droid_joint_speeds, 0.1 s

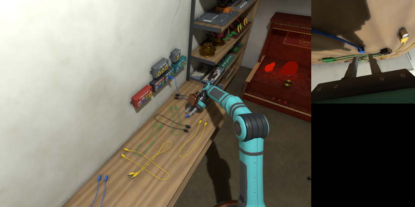R joints 42 27 89 46 94 -126, 721 -380 37, 21 77 -60, -96 27 0, 32. Camera 213 449 1037, 52 -51 -68, -73 -68 -6

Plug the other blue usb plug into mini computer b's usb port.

[0.01, 0.03, 0.04, 0.00, -0.04, -0.05, 0.71]
